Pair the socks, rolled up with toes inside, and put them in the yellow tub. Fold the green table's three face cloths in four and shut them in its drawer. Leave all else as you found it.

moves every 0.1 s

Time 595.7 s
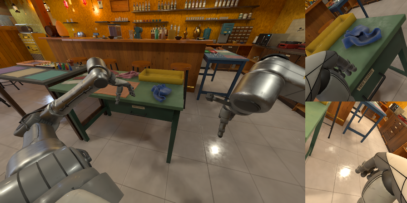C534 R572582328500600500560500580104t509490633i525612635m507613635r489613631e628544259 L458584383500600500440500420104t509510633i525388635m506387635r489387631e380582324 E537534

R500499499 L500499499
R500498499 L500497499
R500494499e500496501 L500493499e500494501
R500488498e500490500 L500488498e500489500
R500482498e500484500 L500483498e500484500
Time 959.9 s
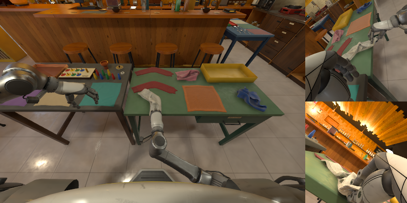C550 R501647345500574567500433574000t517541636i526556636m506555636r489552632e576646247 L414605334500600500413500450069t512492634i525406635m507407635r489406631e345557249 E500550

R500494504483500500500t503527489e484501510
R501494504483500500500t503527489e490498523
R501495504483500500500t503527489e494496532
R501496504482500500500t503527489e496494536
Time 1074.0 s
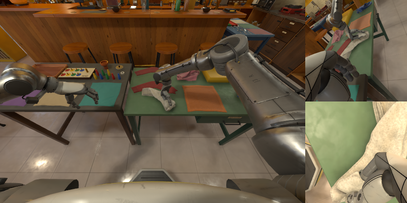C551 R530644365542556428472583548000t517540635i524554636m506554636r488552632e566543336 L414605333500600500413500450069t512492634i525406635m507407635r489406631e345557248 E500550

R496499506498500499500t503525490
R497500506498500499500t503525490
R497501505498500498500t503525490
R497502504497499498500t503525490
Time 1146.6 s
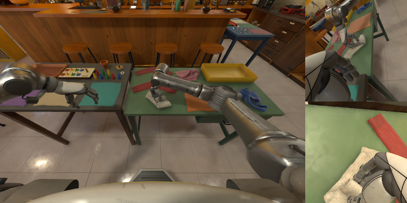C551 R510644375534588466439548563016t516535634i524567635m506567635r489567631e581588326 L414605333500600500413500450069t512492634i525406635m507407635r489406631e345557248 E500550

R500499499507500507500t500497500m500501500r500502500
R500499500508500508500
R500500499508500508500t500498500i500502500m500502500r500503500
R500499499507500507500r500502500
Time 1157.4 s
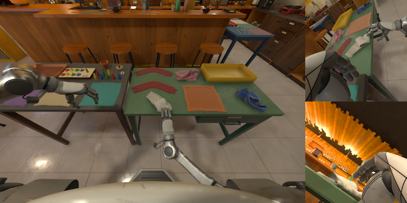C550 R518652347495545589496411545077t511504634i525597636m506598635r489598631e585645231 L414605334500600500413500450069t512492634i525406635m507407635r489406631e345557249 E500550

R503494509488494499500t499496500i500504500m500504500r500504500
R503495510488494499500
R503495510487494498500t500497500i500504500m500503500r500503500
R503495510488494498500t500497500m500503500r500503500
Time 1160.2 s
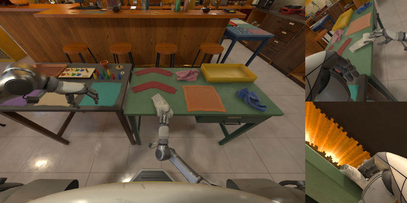C550 R517661347511520597502402520074t512510634i525605636m507596635r489593631e570648235 L414605334500600500413500450069t512492634i525406635m507407635r489406631e345557249 E500550

R501499499m500499500r500502500
Rt500506500i500497500m500499500
Rt500501500i500498500m500498500r500499500
Rt500499500i500496500m500496500r500497500
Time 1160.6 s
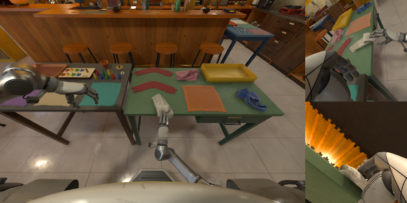C550 R517661347513518597502402518069t512513634i525603636m507594635r489593631e569648236 L414605334500600500413500450069t512492634i525406635m507407635r489406631e345557249 E500550

Ri500494500
Ri500491500
Rt500501500i500501500m500499500
Rt500509500i500499501m500497500
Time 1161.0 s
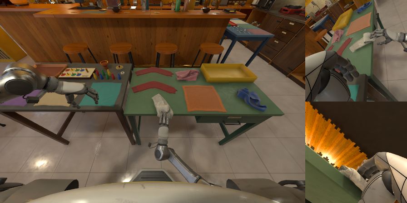C550 R517661347513518597502402518068t512512634i525598636m507593636r489592631e569648236 L414605334500600500413500450069t512492634i525406635m507407635r489406631e345557249 E500550

Rt500499500i500498500
Rm500497500
Rt499495500i500498499
Ri500496500
Ri500495500
Rt500503500i500498500m500499499r500498500
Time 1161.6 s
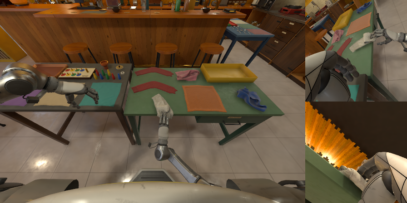C550 R517661347513518597502402518067t512511634i525595635m507593636r489592631e569648236 L414605334500600500413500450069t512492634i525406635m507407635r489406631e345557249 E500550

Rt501510499i499495500m500497499r500497500
Rt500499500i500499500m500498500r500499500
Rt499500500m500499500
Rt499495500i500496500m500498500r500501500
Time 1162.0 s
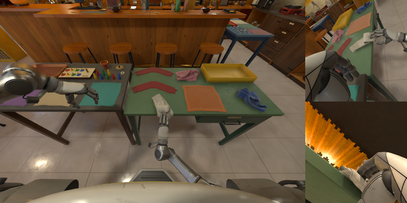C550 R517661347513518597502402518064t513514634i525595635m507593635r489591631e569648236 L414605334500600500413500450069t512492634i525406635m507407635r489406631e345557249 E500550

Ri500495500
Ri500494500m500497500
Ri500494500
Ri500494500m499496500
Ri500494500
Ri499494500
Ri499493500
hold
Rm500496499
R501501499500500500500i500493500
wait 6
Ri500493499
Ri500492499
Rm501497500
hold
Rt500501500i499492500m500496500r500499500
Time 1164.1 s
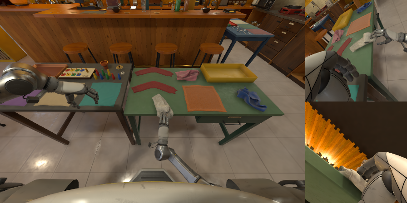C550 R517661347513517598502402517062t512512634i525591635m507590635r489591632e569648236 L414605334500600500413500450069t512492634i525406635m507407635r489406631e345557249 E500550

R501501499500500500500
R501500499t500502500i499495500
R501500499501499500500t500503500i500497500m500498499r500496500e505499507
R501499499502499500500t500508500i500495500m500497500r500493500e507499511
R501499500503499500500t500502500i500499500r500498500
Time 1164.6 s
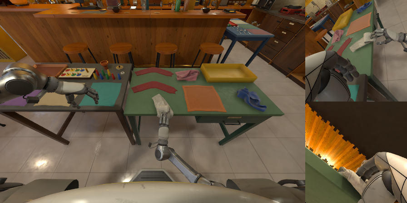C550 R517660346513515598502401515056t513517634i525590635m507589635r489586632e571648238 L414605334500600500413500450069t512492634i525406635m507407635r489406631e345557249 E500550

R501498500503499499500t500501500i500498500m500499500r500497500
R501497499503499499500t500505500i500495500m500497500r500497500
R501497499503499500500t500502500i500497500
R501497499503498500500t501504500i500495500m500495500r500495500
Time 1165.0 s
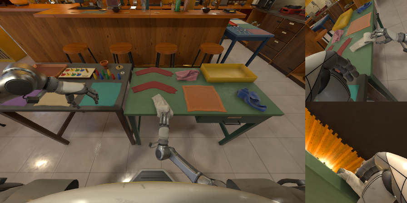C550 R518659346511511599501401511051t514520634i525587635m507586635r489584632e572648240 L414605334500600500413500450069t512492634i525406635m507407635r489406631e345557249 E500550

R501496499503498500500t500503500i500494500m500494500r500495500e506499509
R501496499503499500500i500491500r500494500e505499508
R501496499t500503500i500495500m500495500r500494500
R501497498t500503500i500495500m500495500r500495500
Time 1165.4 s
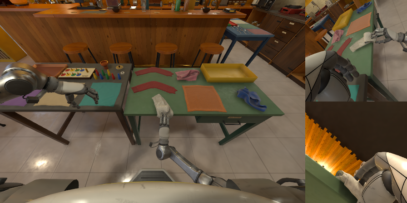C550 R517658346510508599501400508041t514523634i525580635m507580635r489576632e574647242 L414605334500600500413500450069t512492634i525406635m507407635r489406631e345557249 E500550

R501496498501499500500t501504500i500495500m500495500r500495500
R501496499i500495500m500495500r500495500
R501496499t501504500i500494500m500494500r500495500
R501496499t501506501i500494500m500495500r500495500
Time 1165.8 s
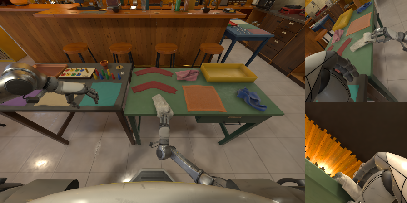C550 R518656346509507599500400507030t515527634i525574636m507573636r489570632e575647242 L414605334500600500413500450069t512492634i525406635m507407635r489406631e345557249 E500550

R501496499500499500500t501504501i500494500m500494500r500495500
R501496499499499500500t501504500i500494500m500494500r500496500
R501496499t501505500i500494500m500494500r500496500
R501496499499499500500t501506500i500493500m500494500r500496500
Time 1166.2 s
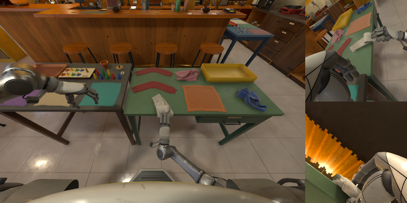C550 R518655346508508599500400508017t516533635i525567636m507566636r489565632e576647242 L414605334500600500413500450069t512492634i525406635m507407635r489406631e345557249 E500550

R501497499499499500500i500493500m500494500r500495500
R501497499t501506499i500493499m500494499
R501497499499500501500t501506500i500494499m500494499r500496499
Ri499492499m500493499r500494499
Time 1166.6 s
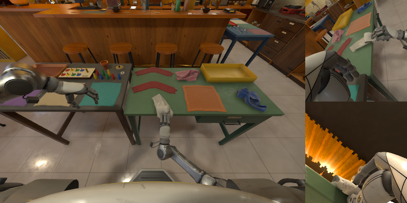C550 R518654346507510599501400510007t516538635i526562636m507561636r489560631e577647241 L414605334500600500413500450069t512492634i525406635m507407635r489406631e345557249 E500550

R501498500t501505500
Rt501508499i499492499m500492499r500495500
Rt501504499i499496499m500492499r500495500
Rt501508498i499494498m499495498r500495500
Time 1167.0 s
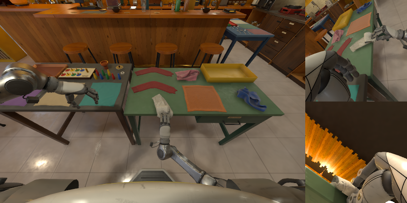C550 R518653346507510599501400510006t516536636i525559637m507558638r489555632e577647241 L414605334500600500413500450069t512492634i525406635m507407635r489406631e345557249 E500550

Rt502516495i498489496m499493496
Rt503523493i497486495m499492495
Rt503525492i497485495m499491495
Rt503524492
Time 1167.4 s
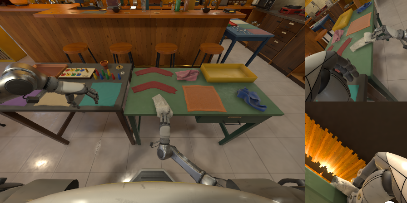C550 R518653346507510599501400510004t517539636i526559637m507559637r489554633e577647241 L414605334500600500413500450069t512492634i525406635m507407635r489406631e345557249 E500550

Rt503523492
Rt503523492
Rt503523492
R501500500499500500500t503523492
R501498500496499500500t503523492
R501494500493499500500t503523492
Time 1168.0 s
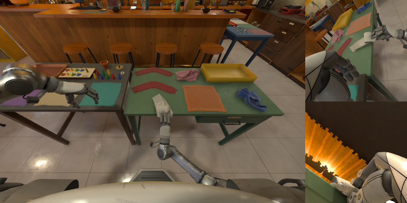C550 R518653346507512599501401512004t516539636i527558637m506559637r489554633e578647240 L414605334500600500413500450069t512492634i525406635m507407635r489406631e345557249 E500550

R501490501491499500500t503523492
R501487501488499501500t503523492
R500484501485499501500t503523492
R500482501483499501500t503523492
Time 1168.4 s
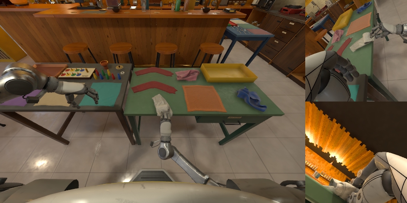C550 R517649347505529596501404529003t516539636i527558637m506559637r489553632e579646233 L414605334500600500413500450069t512492634i525406635m507407635r489406631e345557249 E500550

R501482503483498501500t503523492
R501483503483498501500t503523492e481501480
R501484503483498501500t503523492e477502485
R500485504483498500500t503523492e474502491
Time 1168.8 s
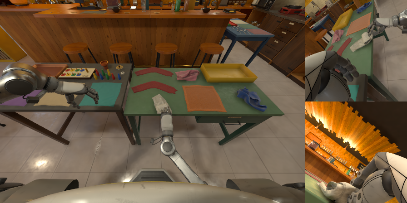C550 R518643348502552585501414552003t516539636i527557637m506559637r489553632e572647225 L414605334500600500413500450069t512492634i525406635m507407635r489406631e345557249 E500550

R500485506483498500500t503523492e477502501
R501486506483498500500t503523492e487502514
R500488507482498500500t503523492e500503529
R499490508482498500500t503524492e508502541
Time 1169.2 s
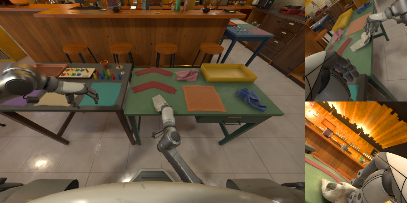C550 R518639350499571570499430571003t516538636i526557637m506559637r489553632e567648230 L414605334500600500413500450069t512492634i525406635m507407635r489406631e345557249 E500550

R499490508482497499500t503524492e512499548
R499491508482497499500t503524492e512496552
R499491508482497499500t503524492m500491496e511493555
R499492509482497499500t503524491e509490556
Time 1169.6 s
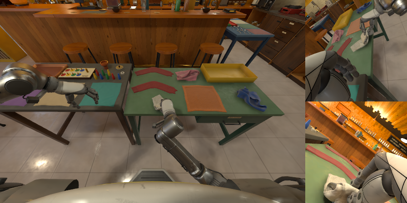C550 R516636353498586550495450586003t516538636i526557637m506558637r489553632e572647250 L414605334500600500413500450069t512492634i525406635m507407635r489406631e345557249 E500550

R499492510482497499500t503524491e505488555
R499493511482497498500t503524491e499486551
R499493512482497498500t503524492e499483551
R498493512482497498500t503524492e500481549
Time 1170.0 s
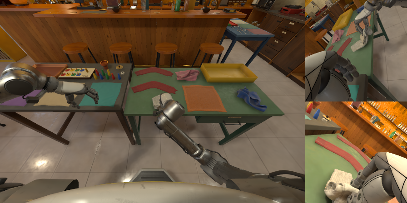C550 R516634357498596527490473596003t516538636i526556636m507558637r489553632e574641270 L414605333500600500413500450069t512492634i525406635m507407635r489406631e345557249 E500550

R499494512482497498500t503525492e495481545
R499495512482497498500t503525491e491482540
R498496513482497498500t503525491e494479539
R498497513483497498500t503525491m499491496e498476538
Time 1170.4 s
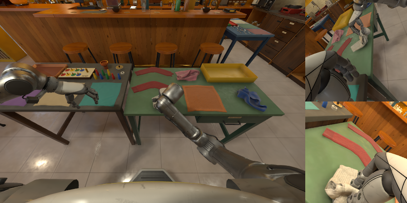C551 R515633361500600501485499599003t516538636i526556636m507558637r489553632e572633288 L414605333500600500413500450069t512492634i525406635m507407635r489406631e345557249 E500550

R499499513483497497500t503525491e496477535
R499501513483497497500t503525491e497476534
R498502513483497497500t503525491e497475533
R498503514483497497500t503525491e493476529
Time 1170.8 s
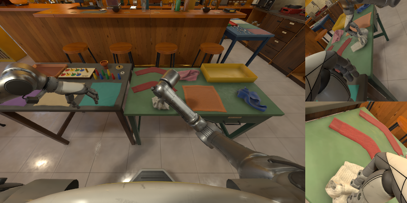C551 R514633366506597476481524595003t516538636i526556636m506557636r489553632e571623301 L414605333500600500413500450069t512492634i525406635m507407635r489406631e345557249 E500550

R498505513483497497500t503525491e488477525
R497507513483497497500t503525491e491475526
R498507512484497496500t503525491e495471527
R498508512484497496500t503525491e494469527
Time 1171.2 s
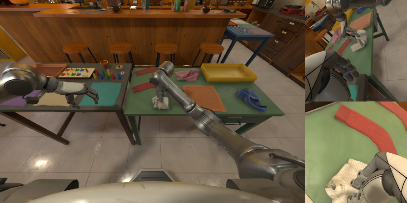C551 R513636370512587453479548585003t516538636i526556636m506557636r489553632e567613312 L414605333500600500413500450069t512492634i525406635m507407635r489406631e345557248 E500550

R498509512484497496500t503525491e491467526
R498511512484497496500t503525491e487466525
R498511512484498496500t503525491e481465524
R497512511485498496500t503525491e474465522
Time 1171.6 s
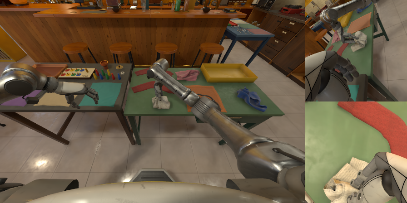C551 R512641375520572434480569569003t516538636i526556636m506557636r489552632e562599322 L414605333500600500413500450069t512492634i525406635m507407635r489406631e345557248 E500550

R498512509487498496500t503525491e471467518
R499511507489498497500t503525491e469469514
R500508505492498498500t503525491e470475510
R501505503495499498500t503525491e474482505
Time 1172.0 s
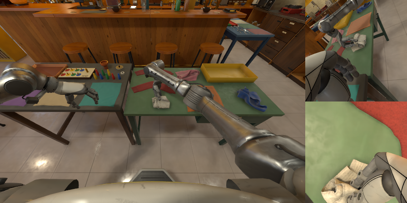C551 R511645378525558423481581555003t516538636i526556636m506557636r489552632e550587328 L414605333500600500413500450069t512492634i525406635m507407635r489406631e345557248 E500550

Rt503525491e485490502
Rt503525491
Rt503525491
Rt503525491
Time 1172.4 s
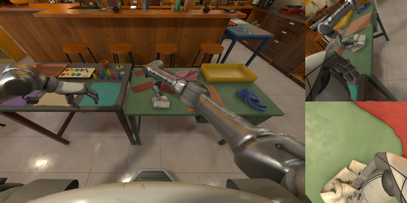C551 R511645378526557422482582554003t516538636i526556636m506557636r489552632e548585329 L414605333500600500413500450069t512492634i525406635m507407635r489406631e345557248 E500550

Rt503525491
Rt503525491
Rt503525491
R501499497t503525491
Rt503525491
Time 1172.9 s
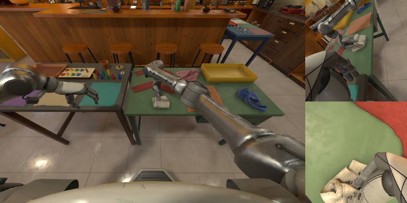C551 R511645378526557422482582554003t516538636i526556636m506557636r489552632e548585329 L414605333500600500413500450069t512492634i525406635m507407635r489406631e345557248 E500550

Rt503525491
Rt503525491
Rt503525491
R501498498501500501500t503525491
R501498498502500501500t503525491
R502498497504500502500t503522493i497490496m500493497r499500500e514503500
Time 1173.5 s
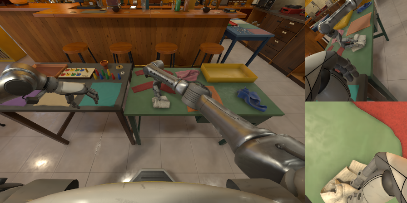C551 R511645378526558423482581555003t516538636i526556636m506557636r489552632e550586329 L414605333500600500413500450069t512492634i525406635m507407635r489406631e345557248 E500550

R502498497506500502500t502516496i498494498m500496498r499502499
R503497497508500503500t501506498i499502499m500501499r500507499
R502496497509500504500i499502500m500498499r500503500
R502497496510500504500t501505498i499502498m500501498r500505500
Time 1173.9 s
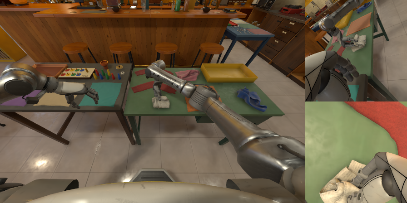C551 R511645378524567430479574563005t516538636i526560637m506559637r489557631e560590327 L414605333500600500413500450069t512492634i525406635m507407635r489406631e345557248 E500550

R501497497510500503500t501506498i499499498m500499498r500501500
R501498497510501503500t501504498i499502498m500502498r500504500
R501498497510501504500t501504498i499500498r500502500
R502498498510500504500t500500498i499503498m500504498r500505500
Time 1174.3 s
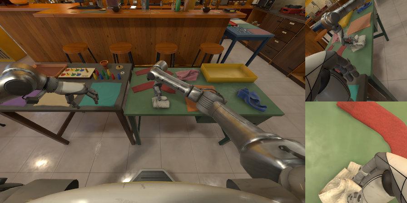C551 R511645377520578440476563574006t517540634i525563635m507562635r488561631e569594325 L414605333500600500413500450069t512492634i525406635m507407635r489406631e345557248 E500550

R502498499510500504500m500503499r500503500
R501499499510500504500t499496499i499505499m500505499r500505500
R500499499510500504500t499494500i500505501m500504501r500505500
R500499498510500503500t499494500i501503501m500502501
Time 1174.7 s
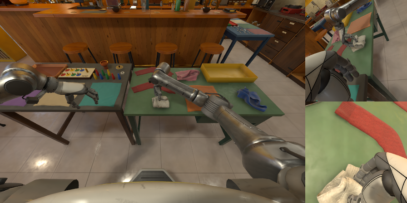C551 R511645378515587453473550582015t516536633i524568634m507567634r488566631e576598321 L414605333500600500413500450069t512492634i525406635m507407635r489406631e345557248 E500550

R500498499510500503500t499500500i501504501m500501501r501500500
R501499499510500503500t501509499i500499500m500499500r500498500
R501499500510500504500t501514497i499496499m500497499
R500499499510500504500t500509498i499496499m500498499r499500500
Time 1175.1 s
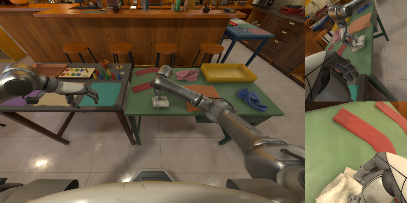C551 R511645379511593466471536589010t517541632i524568634m507567635r489566631e581602318 L414605333500600500413500450069t512492634i525406635m507407635r489406631e345557248 E500550

R501499499510500504500t499498500i500499500m500501500r500502500
R501500499510500503500t498487503i501505502m500505501r500506500
R500499499510500503500t498489503i501502502m500503501r500503500
R500499499510500504500t498487502i501504501m500505501r500505500
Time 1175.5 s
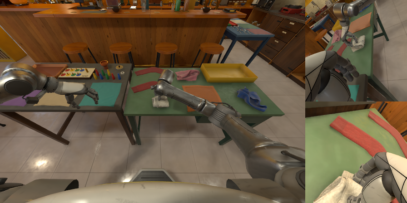C551 R510644380507598480469521593020t516534634i525570636m507570635r488570631e585606314 L414605333500600500413500450069t512492634i525406635m507407635r489406631e345557248 E500550

R501500499510500504500t499494501i500499500m500499500r501500500
R501500499510500504500t499493500i500503500m500503500r500503500
R500500499510500503500t500498500i500500499m500499500r500499500e509508490
R501500499510500503500t499495499i500503500m500503500r500503500
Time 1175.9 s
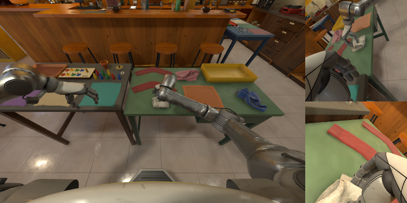C551 R510645380502600494469506595030t514526635i525572635m507572635r489572631e589610309 L414605333500600500413500450069t512492634i525406635m507407635r489406631e345557248 E500550

R501500499508500503500t500498500i500501500m500501500r500501500
R501500499506500502500t499495499i500504500m500504500r500504500
R500500499505500502500t499495500i500505500m500505500r500505500
hold
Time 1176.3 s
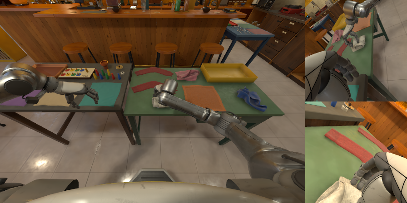C551 R510644381499600504469496595037t514522634i525576635m507576635r489576631e591613306 L414605333500600500413500450069t512492634i525406635m507407635r489406631e345557248 E500550

hold
Rt500499500
hold
Rt500501500
hold
Rt500501500
R501499500t500501500
Rt500501500
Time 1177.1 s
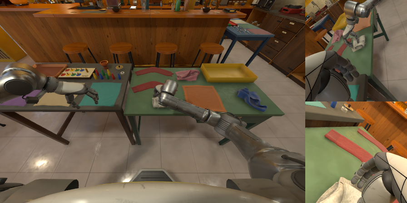C551 R510645381498600505469495595039t514522634i525578635m507578635r489578631e591613305 L414605333500600500413500450069t512492634i525406635m507407635r489406631e345557248 E500550

Rt500501500
R501500499t500501500
Rt500501500
hold
R501498499
R501496500501500500500i500501500m500501500r500501500
R501493500t500499500
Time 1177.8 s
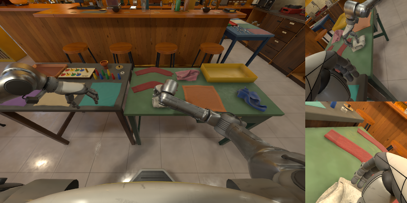C551 R510644381498600505469495595039t514523634i525578635m507578635r489579631e591613306 L414605333500600500413500450069t512492634i525406635m507407635r489406631e345557248 E500550

R500492500501500500500
R500490500502500501500t500498500i500502500m500502500r500502500
R500489500t500499500i500501500m500501500r500501500
R501488500502500500500t500498500i500503500m500502500r500503500
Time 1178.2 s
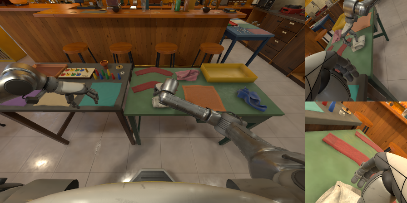C551 R509641381497600507469493595042t514522634i525580635m507580635r489581631e592612306 L414605333500600500413500450069t512492634i525406635m507407635r489406631e345557248 E500550

R501489500502500500500t500499500i500501500m500501500r500501500
R501490499501501501500t499496500i500504500m500504500r500504500
R501491499500502500500t500499500i499500500m500501500r500500499
R501491499500503500500t499496500i500503500m500503500r500503500
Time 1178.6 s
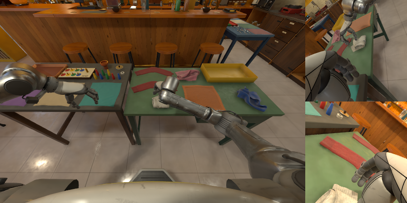C551 R509637382497600508470491595047t513519634i525583635m507583636r489583631e591611307 L414605333500600500413500450069t512492634i525406635m507407635r489406631e345557248 E500550

R501491498499503500500t500499500i500501500m499500500r500501500
R502491498499503500500t499496500i500504500m500504500r500504500
R503492497t500499500i500501500m500501500r500501500
R503492496500502500500t499497500i500503500m500503500r500503500
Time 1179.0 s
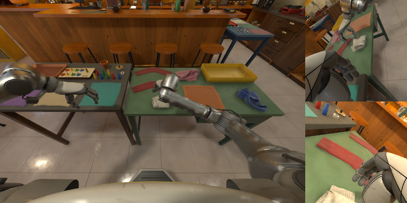C551 R510634381498600508474492596053t513516634i525585635m506585636r489586631e591610308 L414605333500600500413500450069t512492634i525406635m507407635r489406631e345557248 E500550

R503493496499503500500t500499500i500501500m500500499r500500501
R503493496499503500500t499497500i500504500m500504500r500504500
R504494496499503500500t500499500i500501500m500501500r500501500
R505494495500503500500t499497500i500503500m500504500r500503500
